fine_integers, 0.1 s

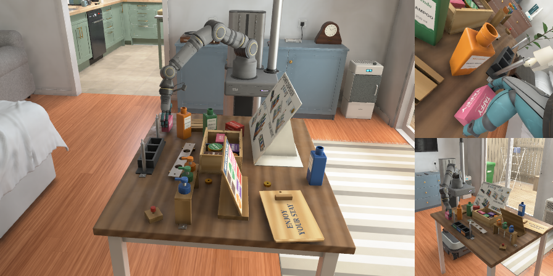R 482 -348 58, -25 -4 -97, 97 -5 -25, 76, tips 13 -3 104, 18 85 105, 3 85 105. Base. Camera 1923 -19 692, -89 -9 -44, -10 99 1
48207,-34825,5794,-21560,-20584,3100,7561,1309,-338,10409,1817,8457,10468,296,8509,10472,0,0,0

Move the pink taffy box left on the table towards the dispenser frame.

48299,-34855,5057,-21567,-20589,3094,6063,1337,657,10506,1775,7747,10652,294,8080,10491,-1,13,1
